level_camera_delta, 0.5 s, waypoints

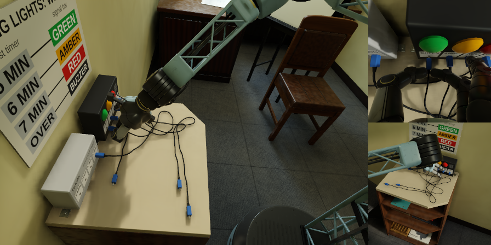R -180 586 515, -57 82 11, 9 -8 99, 5, tips 0 -17 159, 30 95 176, 0 11 161, -30 94 176. Camera 628, 8 71 70, 99 -11 0

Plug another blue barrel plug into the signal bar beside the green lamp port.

R485499503500504499495t500512493i500499501m500482489r500501500
